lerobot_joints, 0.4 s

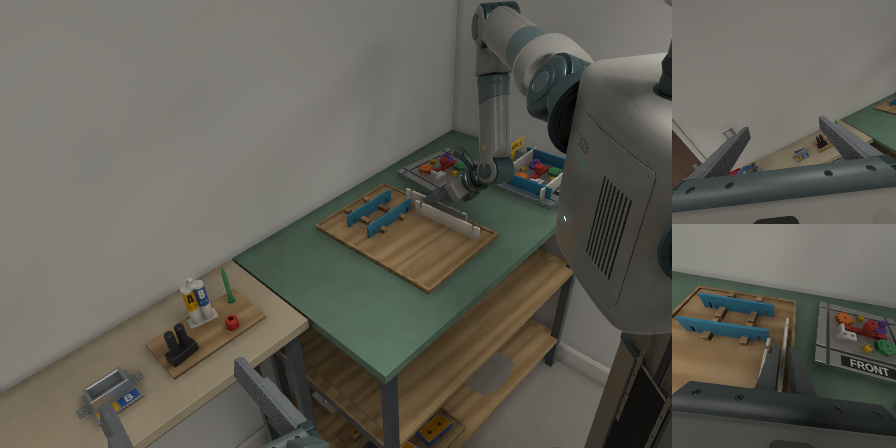R joints 26 94 -114 122 -31 -72 -21, 202 -690 53, 49 -59 -64, -77 -64 0, 17. L joints 29 36 2 114 -90 62 -44, 651 224 469, 57 -82 -7, -79 -53 -30, 128. Torso joints 883. Base. Camera 473 556 901, 1 -81 -59, -99 6 -9
{"right_j1.pos": 26.4, "right_j2.pos": 94.0, "right_j3.pos": -114.4, "right_j4.pos": 122.0, "right_j5.pos": -30.7, "right_j6.pos": -72.1, "right_j7.pos": -21.1, "right_grip.pos": 13, "left_j1.pos": 29.1, "left_j2.pos": 35.5, "left_j3.pos": 2.2, "left_j4.pos": 114.3, "left_j5.pos": -89.8, "left_j6.pos": 61.6, "left_j7.pos": -43.8, "left_grip.pos": 100, "t1.pos": 882.5, "forward.pos": 0.0, "left.pos": 0.0, "turn_left.pos": 0.0}

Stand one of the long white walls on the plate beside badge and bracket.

{"right_j1.pos": 26.3, "right_j2.pos": 93.7, "right_j3.pos": -114.3, "right_j4.pos": 121.7, "right_j5.pos": -30.6, "right_j6.pos": -72.0, "right_j7.pos": -21.0, "right_grip.pos": 0, "left_j1.pos": 29.1, "left_j2.pos": 35.5, "left_j3.pos": 2.2, "left_j4.pos": 114.3, "left_j5.pos": -89.9, "left_j6.pos": 61.6, "left_j7.pos": -43.8, "left_grip.pos": 100, "t1.pos": 882.6, "forward.pos": 0.0, "left.pos": 0.1, "turn_left.pos": 0.0}
